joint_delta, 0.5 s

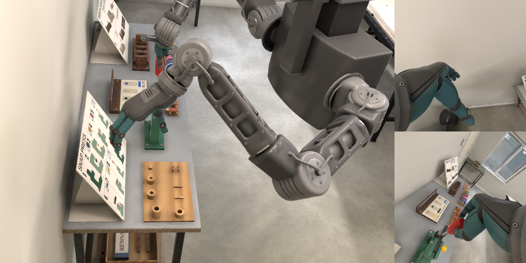R joints -4 110 -18 132 73 -93 154, 311 -493 370, 0 0 -100, -35 -94 0, 12, tips 14 27 124, 17 64 125, 7 44 71, -10 41 63. L joints 84 28 -48 87 51 -102 40, 633 159 642, 0 0 -100, -100 0 0, 96, tips 15 12 123, 21 -106 124, 4 -106 125, -13 -107 122. Torso joints 546. Base. Camera 911 862 1319, -39 -65 -65, -90 42 12

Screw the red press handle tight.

R520520467519473538460513t501492500i499510500m500500503r500500503 L497501500502499502501500 T502
